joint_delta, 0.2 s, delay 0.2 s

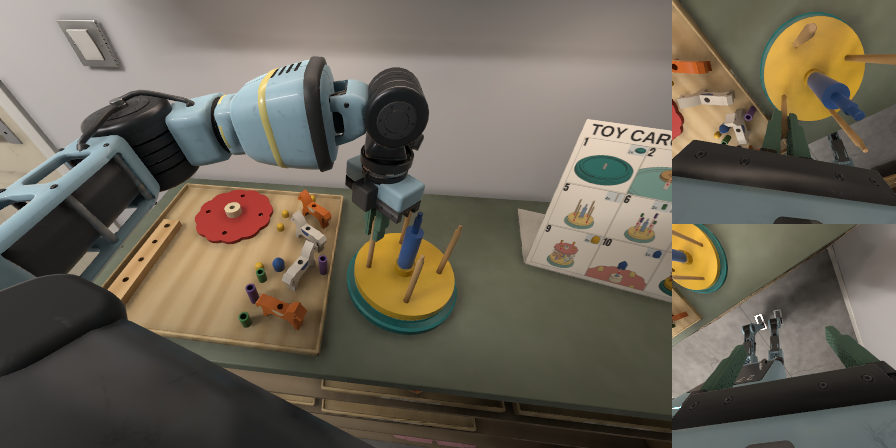R joints 142 56 -69 124 -48 115 -99, 300 -246 364, 0 0 -100, 0 -100 0, 110. L joints 113 26 -82 98 91 -99 43, 491 93 151, -1 1 -100, -49 -87 0, 9. Torso joints 431. Base. Head 23 46. Camera 175 31 492, 64 27 -72, 39 -92 0

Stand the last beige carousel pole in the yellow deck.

L495501497501495504500491
